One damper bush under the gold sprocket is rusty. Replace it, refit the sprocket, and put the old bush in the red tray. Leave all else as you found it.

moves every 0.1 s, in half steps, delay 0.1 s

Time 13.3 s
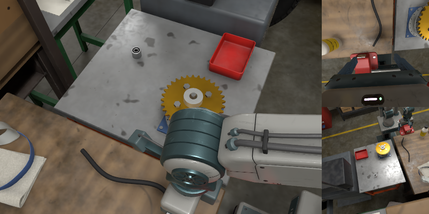C558 R504635281499600500544500590110e588555261

hold
R502500508
R504498522500500502500
R507494546501500504500
R510492571503500504500
R511492590503500506500
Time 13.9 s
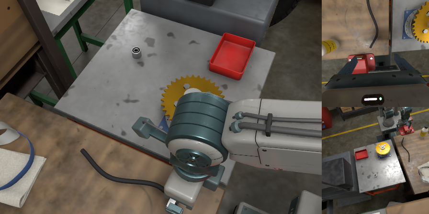C558 R506634288498600501543500590110e589555261

R513490599503500507500
R514488603503500507500
R514490603503500507500
R513490601503502506500
R515490601505502505500
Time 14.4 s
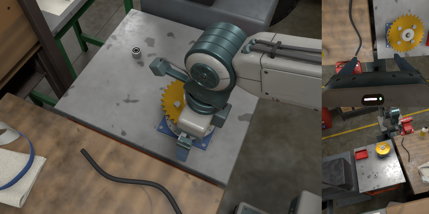C558 R509631316491600503544501590110e587555265

R514490603505500507500
R514490603503500507500
R514490603503500507500
R513490601505500507500
R512490593505500507500
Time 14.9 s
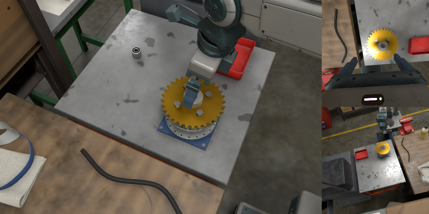C558 R513628344485599507544501590110e580557273

R511490579503502506500
R507494560503502504500
R505496538503500504500
R503498518
hold
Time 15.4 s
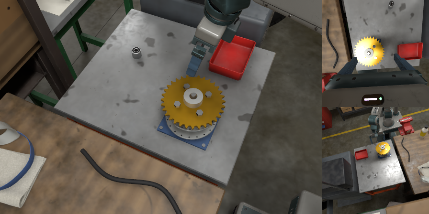C558 R516627361481598509544500590110e574559281

R500500502
hold
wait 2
R497510494499500496462
R496524489497500494500
R492548481494500489500
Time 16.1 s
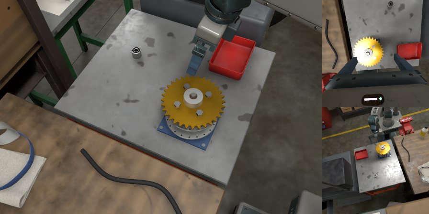C558 R516627361482598509544500590110e574559282

R491568473493498485500
R488582470492498481500
R490582469492500481500
R493572477493500487500
R495558485494498491500
